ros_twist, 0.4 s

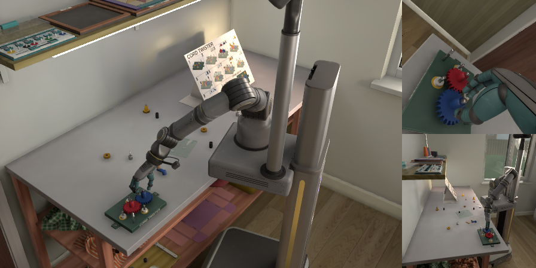R 361 340 68, 5 -1 -100, 59 81 2, 29, tips 12 19 105, 20 60 105, 5 61 105. Base. Camera -271 1338 1110, 31 -76 -57, -92 -38 0

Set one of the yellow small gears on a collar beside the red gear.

twist: {linear: {x: 0.095, y: -0.187, z: 0.036}, angular: {x: 0.02, y: 0.00, z: -0.33}}
gripper: {position: 0.029}
thumb: {thumb_x: 0.000, thumb_y: 0.000, thumb_z: 0.000}
index: {index_x: 0.000, index_y: 0.000, index_z: 0.000}
middle: {middle_x: 0.000, middle_y: 0.000, middle_z: 0.000}
cmd_vel: {linear: {x: 0.000, y: 0.000}, angular: {z: 0.000}}
